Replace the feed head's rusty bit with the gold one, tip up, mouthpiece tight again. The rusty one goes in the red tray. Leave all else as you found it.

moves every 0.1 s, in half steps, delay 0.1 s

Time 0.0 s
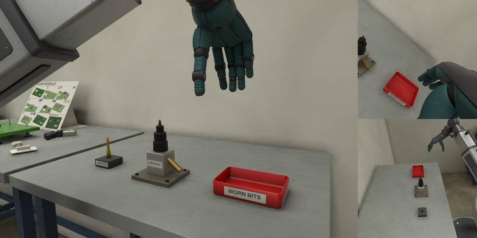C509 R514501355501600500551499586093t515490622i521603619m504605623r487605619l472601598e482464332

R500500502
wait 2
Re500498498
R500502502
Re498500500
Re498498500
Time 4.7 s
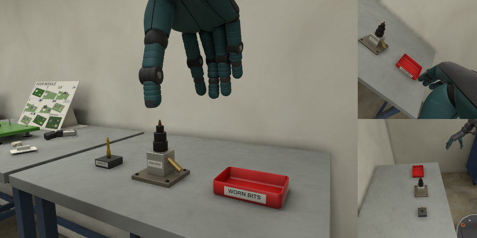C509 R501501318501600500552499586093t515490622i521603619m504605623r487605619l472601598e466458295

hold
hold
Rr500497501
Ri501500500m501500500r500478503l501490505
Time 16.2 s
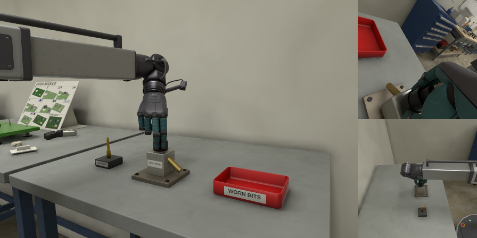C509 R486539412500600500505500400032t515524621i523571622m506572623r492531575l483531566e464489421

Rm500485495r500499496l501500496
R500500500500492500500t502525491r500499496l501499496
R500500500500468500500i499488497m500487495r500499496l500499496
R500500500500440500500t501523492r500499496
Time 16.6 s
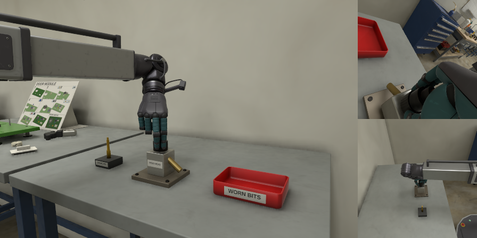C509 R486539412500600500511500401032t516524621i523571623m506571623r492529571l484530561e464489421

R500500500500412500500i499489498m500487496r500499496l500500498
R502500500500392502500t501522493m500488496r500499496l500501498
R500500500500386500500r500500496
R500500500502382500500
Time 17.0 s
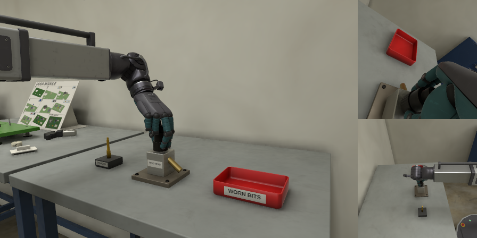C509 R486539412499600500573501432032t515524622i523571623m506571623r492528566l483531557e450489412

R500500500502384500500t501521493r500501497
R500500500502384500500
R500500500502386500500i499490498
R500500500502390500500
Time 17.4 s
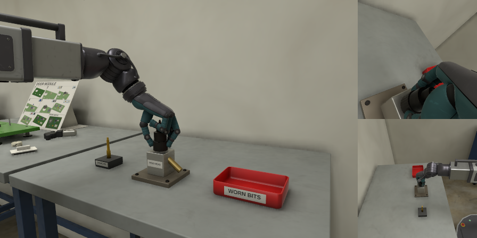C509 R486539412499600499599501514032t515524621i523571623m506571623r492529564l483531557e442488390

R502502500502394502500
R502502500502394502500
R502500500502390502500
R502502500503388504500
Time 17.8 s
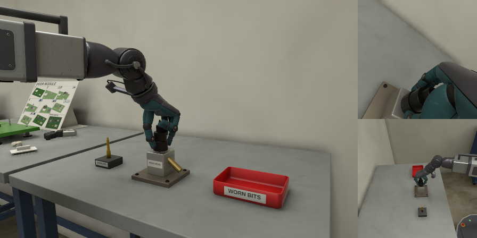C509 R486539412500600499557501582032t515524621i523571623m506571623r492529564l483531557e451488374

R502502500503384504500
R502500502503384504500
R502500502501384504500t500521494
R502502502501384504500
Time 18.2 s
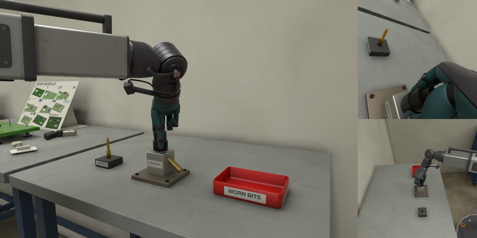C509 R486539412501600500474500597032t516524621i523571623m506571623r492529564l483531557e472488372

R500502502500382502500
R500500502498384502500t500518494i500491498m500491497
R502500502499398504500t500508498i500497499m500496499r500500499
R502500502499418504500t501500500i500501500m500501500r499500500
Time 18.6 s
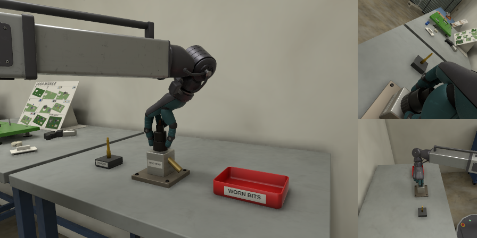C509 R486539412501600501409501542033t515523622i524570623m506571623r492529564l483531557e490488387

R500500502498462502500r499500500
R500500502498514500500t500499500i499501500m500501500r500500499
R500502500498562500500m500501500r500500499
R500502500498596500500t499498500i500502500m500502500
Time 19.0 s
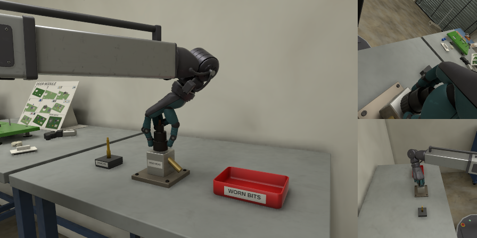C509 R486539412501600500405501531037t516521622i523572623m506573623r492529564l483531557e493489395

R500500500500610500500t500495500i500506500m500505500r500500503l500500502
R500498500502616500500t500495500r500501505l500500505
R500498500502618498500t500497500i500503500r500501505l500499507
R500498500500618498500m501501500l500501507
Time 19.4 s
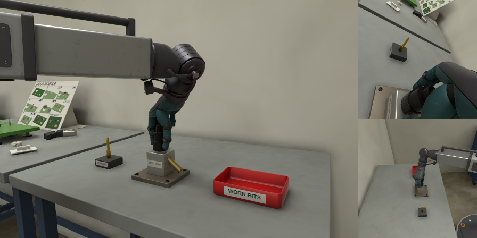C509 R486539412500600499470501595046t515516622i523578623m506578623r492530569l483531561e477489374

R500500500502616498500t500501500i501500500r499500503l500501504
R500500500501614496500r499501503
R500498500499612496500r499501503l500501502
R500498502499608496500r500501503l500501502
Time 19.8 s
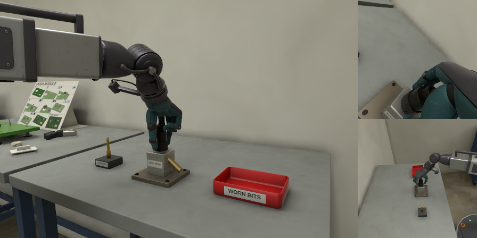C509 R486539412499600499545501589046t515517622i524578623m507578623r492530573l482531565e460488371

R500500502501606496500r500501503l500501502
R500500502499604496500r500501503l500501502
R501498504498606498500l500500504
R503498504497612496500
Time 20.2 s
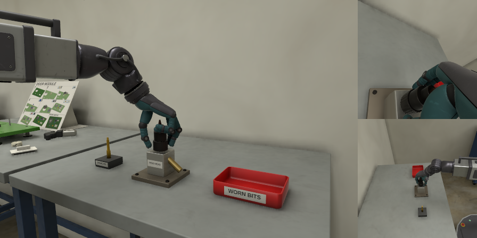C509 R486539412498600500596501529046t515517622i524578623m507578623r491532577l482533567e444488380

R502500502497616496500r500500501
R502500502498616498500
R502500502498616498500
R502500502496616499500
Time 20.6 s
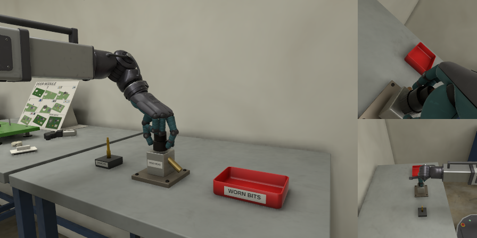C509 R486539412500600502583501445046t515517622i524578623m507578623r491532578l482532570e444488401

R502500502496610501500t500503500i500497500m500497500
R502500502498594500500t500504500i500495500m500495500
R502498500498572502500t500504500
R502498500498546502500t500504500i500496500m500495500
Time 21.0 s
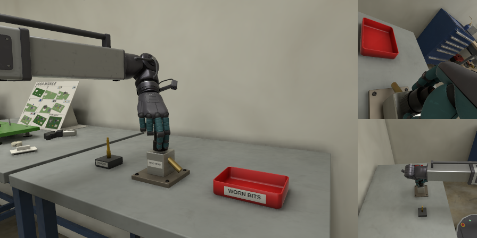C509 R486539412501600501516501401038t515520622i524574623m507573623r491532578l482532570e461489419

R502500502498524502500t500504500i500496500m500495500
R500500502498510502500t500499500m500495500
R500500500t501503499i499500500m500499499
Rt501512497i499496499m499495498r500499497l501500498
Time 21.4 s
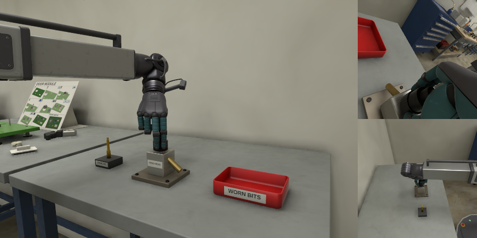C509 R486539412500600500506500400036t515521622i524572623m507571623r491532578l482532570e464489421

Rt502521494i499492499m499491497r500499496l501499496
R502500500500488500500t502523493i499490498m499489497r500499496l502499496
R502500500500460500500i499489498r500499496l502500496
R502500500500430500500t502522493r500499496l502500496
R500500500500404500500r500499496l501499496
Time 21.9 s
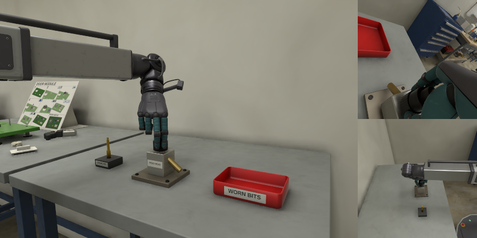C509 R486539412500600500520500402032t515523621i524571623m505570623r492531574l483531565e461489419

R500500500500390500500m501489496r500499496l500499496
R500500500500386500500r500499496l500499496
R500500500502384500500r500499496
R500500500502384502500r500499496l500500498
